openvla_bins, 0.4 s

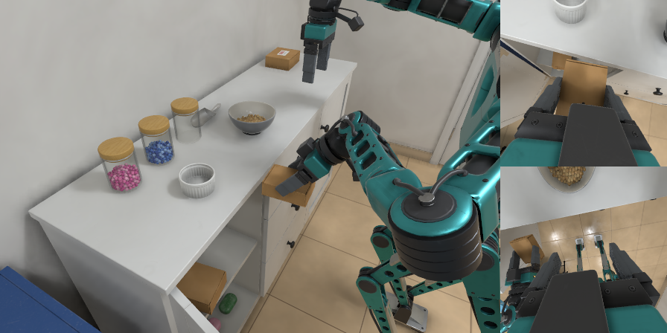R 173 -252 852, -1 80 60, 49 -53 70, 94. L 93 28 765, -57 47 68, 42 -55 73, 79. Camera 909, 1 -80 -60

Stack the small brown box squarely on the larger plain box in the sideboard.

128 150 144 128 128 128 255 128 149 144 128 128 128 187
